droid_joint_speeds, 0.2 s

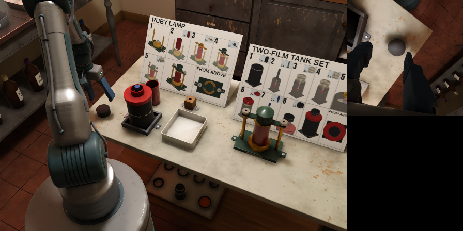R joints -40 34 111 0 35 23, 416 329 87, -1 -1 -100, -29 96 0, 72. Torso joints 243. Base. Camera -276 -473 945, 61 37 -70, 49 -87 -5

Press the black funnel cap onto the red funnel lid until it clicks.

[0.00, 0.16, 0.00, 0.00, -0.16, 0.00, 0.20, 0.000, 0.000, 0.000, 0.00]
